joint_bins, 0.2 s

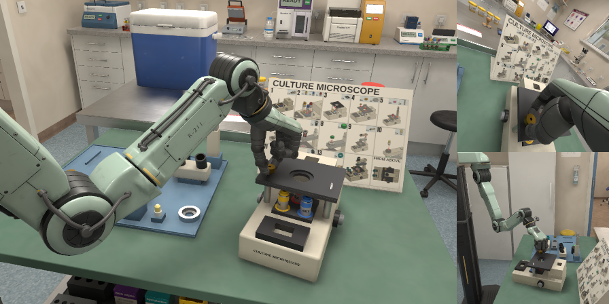R joints 51 23 101 -2 -86 2, 479 -480 169, 1 -2 -100, 58 -81 2, 8, tips 14 36 149, 25 74 150, 8 53 84, -13 49 75. Torso joints 743. Camera -233 -367 561, 89 -2 -45, -1 -100 3

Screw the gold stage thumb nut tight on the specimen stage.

128 128 128 128 128 128 0 130 128 128 128 128 129 128 128 128 128 128 128 128
